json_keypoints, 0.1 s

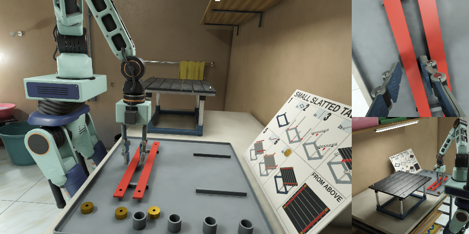R 332 -268 38, 0 0 -100, 100 -1 0, 35. Base. Camera 474 -890 362, -2 96 -28, 100 4 5
{"arm": {"points": [332.2, -267.7, 157.9, 304.1, -267.5, 38.0, 359.4, -268.2, 37.8]}, "base": [0.0, 0.0, 0.000]}

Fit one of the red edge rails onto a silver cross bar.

{"arm": {"points": [333.0, -267.9, 158.6, 316.4, -267.9, 38.7, 348.8, -268.3, 38.6]}, "base": [0.0, -0.2, 0.000]}
